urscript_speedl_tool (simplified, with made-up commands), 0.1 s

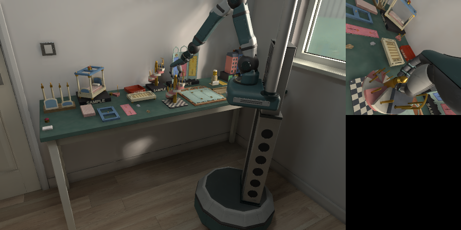R 33 485 1538, 2 100 3, -89 0 46, 13, tips 12 32 124, 21 60 125, 4 60 124. Base. Camera 1479, 1 45 89, 100 -3 0

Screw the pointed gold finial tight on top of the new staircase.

speedl(in_tool([-0.002, -0.007, 0.000, 0.02, 0.23, 0.42]), a=5)
rq_move(255)
set_thumb([0.013, 0.031, -0.021])
set_index([-0.002, -0.018, -0.010])
set_middle([-0.001, -0.018, 0.001])
set_base([0.000, 0.000, 0.00])
